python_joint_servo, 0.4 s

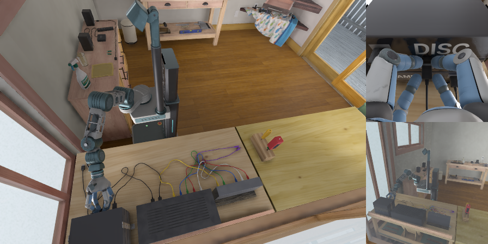R joints -46 -20 43 88 -20 -9 120, 338 761 130, 2 87 -49, 70 -36 -62, 32, tips 0 -23 154, 23 0 154, 0 28 157, -28 0 157. Torso joints 557. Base. Camera 34 959 1083, -19 -54 -82, -97 25 7
arm.servo_j([-0.804, -0.346, 0.754, 1.529, -0.347, -0.155, 2.096])
arm.gripper.move(0.032)
arm.move_thumb(0.000, -0.023, 0.154)
arm.move_index(0.023, 0.000, 0.154)
arm.move_middle(0.000, 0.028, 0.157)
arm.move_ring(-0.028, 0.000, 0.157)
torso.move(0.557)
base.move(0.000, 0.000, 0.000)

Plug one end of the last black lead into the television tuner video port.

arm.servo_j([-0.764, -0.372, 0.588, 1.683, -0.339, -0.061, 2.092])
arm.gripper.move(0.044)
arm.move_thumb(0.000, -0.031, 0.158)
arm.move_index(0.030, 0.000, 0.158)
arm.move_middle(0.000, 0.030, 0.158)
arm.move_ring(-0.030, 0.000, 0.158)
base.move(0.000, 0.000, 0.001)
